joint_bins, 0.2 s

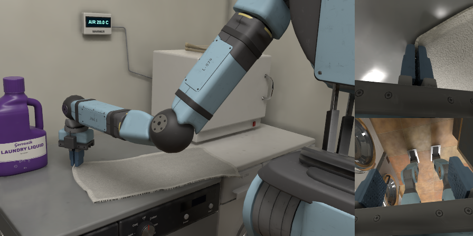R joints 34 -8 -38 78 16 -110 41, 589 33 1030, 0 0 -100, 0 -100 0, 94. L joints -32 13 93 74 32 -89 -59, -210 796 878, 0 0 -100, 58 -82 0, 3. Torso joints 502. Camera -694 -201 1328, 65 72 -27, 75 -66 5

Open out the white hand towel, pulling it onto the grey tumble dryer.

128 128 128 128 128 128 128 255 127 129 128 127 129 128 128 95 128
